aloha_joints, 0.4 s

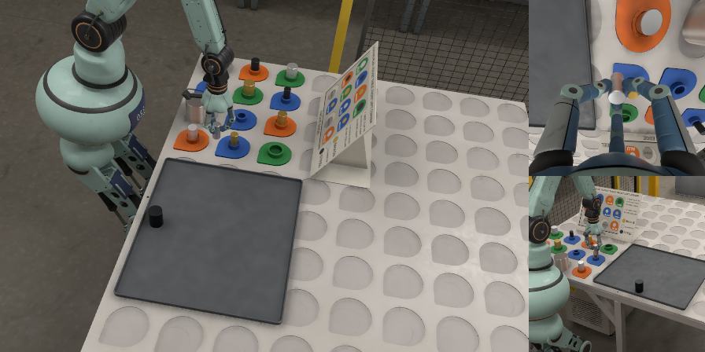R joints 10 22 132 2 19 -77, 334 -67 117, 0 -1 -100, 42 91 -1, 18, tips 0 -16 146, 15 8 146, -15 9 146. Torso joints 278. Base. Camera 595 -1305 1292, -5 67 -74, 98 16 7
[0.178, 0.377, 2.297, 0.036, 0.335, -1.350, 0.13, 0.000, -0.016, 0.146, 0.015, 0.008, 0.146, -0.015, 0.009, 0.146, 0.278, 0.000, 0.000, 0.000]

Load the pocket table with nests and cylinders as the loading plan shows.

[-0.115, 0.443, 2.201, -0.047, 0.364, -0.981, 0.02, 0.000, 0.008, 0.131, -0.015, -0.009, 0.123, 0.016, -0.009, 0.122, 0.278, 0.000, 0.000, 0.000]
